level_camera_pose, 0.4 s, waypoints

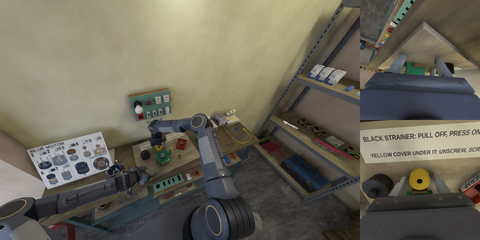R -154 755 527, 0 100 0, 89 0 46, 69. L -198 760 354, 32 74 59, -88 0 48, 76. Base. Camera 1497, 0 67 74, 100 0 0
R462689382500600500589500546069 L451690339532574559412500548076 B500500500

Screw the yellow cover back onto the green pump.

R461690382500600500589500546069 L451692338532574559412500548076
